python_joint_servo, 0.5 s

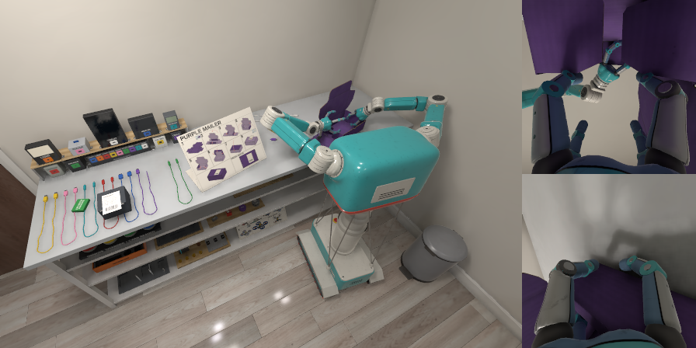R joints 79 70 -76 114 -116 52 93, 549 -222 26, 54 25 -80, -81 41 -41, 43, tips 0 -28 123, 28 0 123, 0 28 123, -28 0 123. L joints 100 51 -107 116 103 24 -55, 450 -37 115, 23 -96 -13, 65 25 -72, 101, tips 0 56 124, 54 0 123, 0 -58 123, -58 0 124. Torso joints 302. Base. Camera -615 736 973, 66 -19 -73, -28 -96 0
right.servo_j([1.374, 1.224, -1.318, 1.995, -2.033, 0.910, 1.622])
right.gripper.move(0.043)
right.move_thumb(0.000, -0.028, 0.123)
right.move_index(0.028, 0.000, 0.123)
right.move_middle(0.000, 0.028, 0.123)
right.move_ring(-0.028, 0.000, 0.123)
left.servo_j([1.745, 0.894, -1.865, 2.021, 1.793, 0.426, -0.959])
left.gripper.move(0.101)
left.move_thumb(0.000, 0.056, 0.124)
left.move_index(0.054, 0.000, 0.123)
left.move_middle(0.000, -0.058, 0.123)
left.move_ring(-0.058, 0.000, 0.124)
torso.move(0.302)
base.move(0.000, 0.000, 0.000)

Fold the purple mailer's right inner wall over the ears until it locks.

right.servo_j([1.405, 1.226, -1.345, 2.027, -2.085, 0.930, 1.702])
right.gripper.move(0.048)
right.move_thumb(0.000, -0.029, 0.123)
right.move_middle(0.000, 0.033, 0.125)
left.servo_j([1.748, 0.898, -1.863, 2.024, 1.792, 0.423, -0.955])
left.move_thumb(0.000, 0.057, 0.123)
left.move_index(0.056, 0.000, 0.122)
torso.move(0.298)
